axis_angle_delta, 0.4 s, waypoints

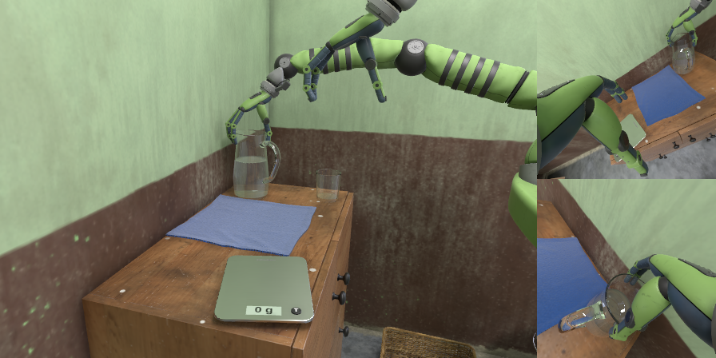R 895 -204 188, 0 1 -100, 87 50 1, 93, tips 15 -8 145, 23 98 144, 6 101 144. L 572 135 360, 0 0 -100, -100 0 0, 118, tips 15 27 141, 23 -110 144, 6 -110 144. Camera 486 935 421, 29 -91 -29, -95 -30 1

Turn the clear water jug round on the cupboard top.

right position: -0.1 -0.1 0.0; rotation: -0.46 0.87 0.19 0.1; gripper: 7.6; thumb: 0.1 3.3 0.0; index: -0.2 -3.0 -0.2; middle: 0.0 -1.8 -0.1
left position: 0.0 0.0 0.0; rotation: 0.08 -0.98 0.18 0.1
